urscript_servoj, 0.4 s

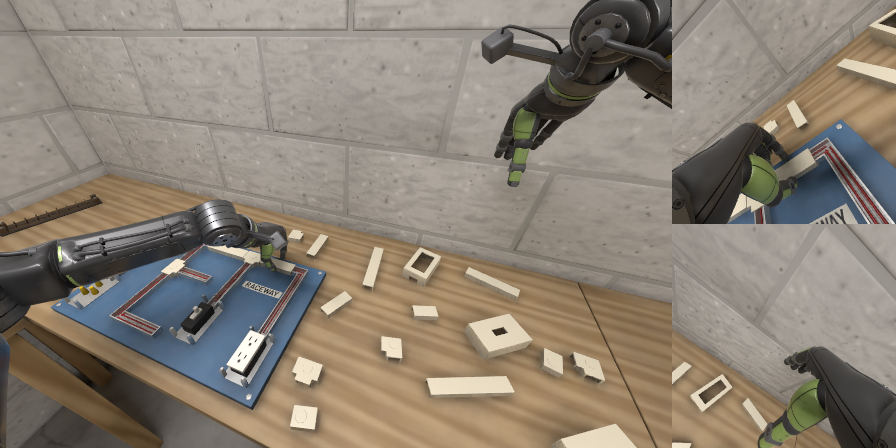R joints 115 39 -82 84 -104 94 -126, 563 -211 312, 0 0 -100, 98 -19 0, 96, tips 15 -12 123, 21 106 124, 4 106 125, -13 107 122, -28 104 102. L joints 81 59 -85 109 57 -58 46, 535 228 41, 5 -1 -100, -98 21 -5, 15, tips 15 -26 124, 16 -67 125, 7 -45 63, -10 -43 56, -22 -41 51. Torso joints 368. Base. Camera 109 14 492, 79 13 -60, 16 -99 0
servoj([2.0127, 0.6738, -1.4374, 1.4733, -1.8065, 1.6405, -2.2005]) # right
rq_move(0) # right
set_thumb([0.015, -0.012, 0.123]) # right
set_index([0.021, 0.106, 0.124]) # right
set_middle([0.004, 0.106, 0.125]) # right
set_ring([-0.013, 0.107, 0.122]) # right
set_little([-0.028, 0.104, 0.102]) # right
servoj([1.4107, 1.0211, -1.4805, 1.8969, 1.0008, -1.0190, 0.7978]) # left
rq_move(216) # left
set_thumb([0.015, -0.026, 0.124]) # left
set_index([0.016, -0.067, 0.125]) # left
set_middle([0.007, -0.045, 0.063]) # left
set_ring([-0.010, -0.043, 0.056]) # left
set_little([-0.022, -0.041, 0.051]) # left
set_torso([0.368])
set_base([0.000, 0.000, 0.0000])

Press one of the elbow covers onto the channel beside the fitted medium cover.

servoj([2.0126, 0.6744, -1.4373, 1.4742, -1.8065, 1.6404, -2.2003]) # right
servoj([1.4365, 0.9141, -1.4486, 2.0802, 0.9266, -1.2153, 1.0187]) # left
rq_move(183) # left
set_thumb([0.015, -0.018, 0.124]) # left
set_index([0.016, -0.076, 0.125]) # left
set_middle([0.007, -0.044, 0.073]) # left
set_ring([-0.010, -0.041, 0.060]) # left
set_little([-0.021, -0.039, 0.055]) # left
set_base([0.000, 0.000, 0.0004])
